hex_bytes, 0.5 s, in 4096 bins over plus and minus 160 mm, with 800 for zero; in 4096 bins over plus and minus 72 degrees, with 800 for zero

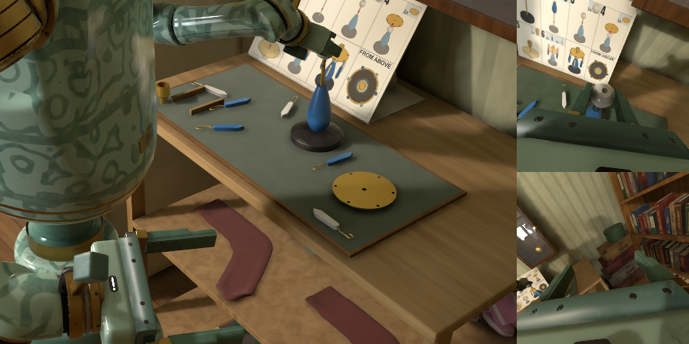R -18 572 635, 95 7 29, 27 25 -93, 110. L 162 707 1491, 54 56 62, 76 -1 -65, 40. Base. Camera 1656, 2 56 83, 100 -4 0

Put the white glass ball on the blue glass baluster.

800800800800800800000791802851800800800B9D800800800
